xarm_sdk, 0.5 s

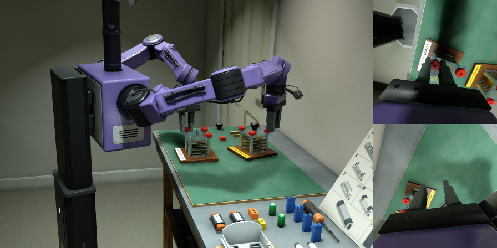R 549 -288 177, 0 0 -100, -85 -53 0, 42. L 333 -24 118, 0 1 -100, 100 -9 0, 23. Base. Camera -423 -1548 673, 42 85 -30, 90 -44 2
right.set_servo_cartesian([549.5, -288.4, 176.8, 179.9, -0.1, -58.2])
right.set_gripper_position(381)
left.set_servo_cartesian([333.2, -24.0, 117.6, 179.9, -0.3, 85.1])
left.set_gripper_position(210)
base.move(0.0, 0.0, 0.0)

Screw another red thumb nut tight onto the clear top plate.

right.set_servo_cartesian([549.4, -288.5, 176.6, 179.9, -0.1, -58.2])
left.set_servo_cartesian([332.8, -25.2, 117.4, 180.1, -0.1, 13.9])
left.set_gripper_position(119)
